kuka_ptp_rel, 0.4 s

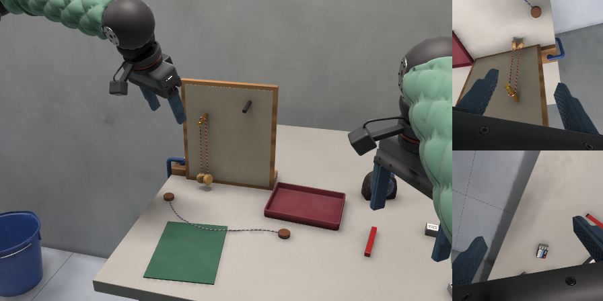R joints 104 39 -89 96 101 -98 58, 807 -155 203, 0 0 -100, 0 100 0, 110. L joints 138 61 -119 133 91 -92 90, 598 316 227, 32 25 -91, -44 90 9, 72. Torso joints 486. Camera 404 -519 565, 32 83 -45, 93 -37 -1

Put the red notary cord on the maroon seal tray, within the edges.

R: PTP_REL {A1 -0.05, A2 -0.01, A3 -0.03, A4 0.02, A5 -0.05, A6 0.05, A7 0.02}
L: PTP_REL {A1 -2.03, A2 -7.12, A3 -3.12, A4 3.35, A5 -10.16, A6 -2.57, A7 21.58}
L: GRIP(59.1)
SET_torso({t1 0.9})
